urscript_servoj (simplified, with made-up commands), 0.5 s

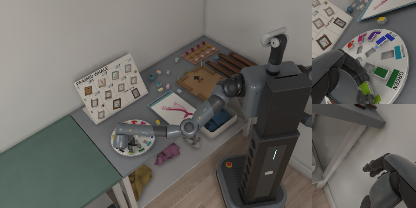R joints -43 21 -41 135 -43 -67 63, 291 -171 729, 1 1 -100, 92 -39 1, 96, tips 17 -13 122, 29 106 123, 6 107 125, -18 107 121. L joints -43 53 70 55 94 -93 -84, 11 773 832, 0 -1 -100, -99 15 0, 26, tips 17 -25 123, 25 -68 125, 6 -68 124, -14 -43 57. Torso joints 600. Base. Camera -1047 619 2252, 69 -1 -72, -12 -99 -10
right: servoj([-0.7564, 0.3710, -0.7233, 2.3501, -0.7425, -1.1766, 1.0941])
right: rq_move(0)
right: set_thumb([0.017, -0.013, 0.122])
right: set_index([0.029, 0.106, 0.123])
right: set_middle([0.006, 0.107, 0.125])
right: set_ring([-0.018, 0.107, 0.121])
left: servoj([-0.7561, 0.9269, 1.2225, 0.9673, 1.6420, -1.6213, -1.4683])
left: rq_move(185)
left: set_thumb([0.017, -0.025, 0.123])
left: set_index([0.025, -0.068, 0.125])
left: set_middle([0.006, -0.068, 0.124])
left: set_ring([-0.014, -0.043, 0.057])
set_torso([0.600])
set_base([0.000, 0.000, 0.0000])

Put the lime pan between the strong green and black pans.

left: servoj([-0.7549, 0.9276, 1.2215, 0.9651, 1.6413, -1.6207, -1.4696])
left: rq_move(148)
left: set_thumb([0.017, -0.018, 0.123])
left: set_index([0.027, -0.076, 0.125])
left: set_middle([0.006, -0.075, 0.124])
left: set_ring([-0.014, -0.041, 0.062])
set_base([0.000, 0.000, -0.0001])
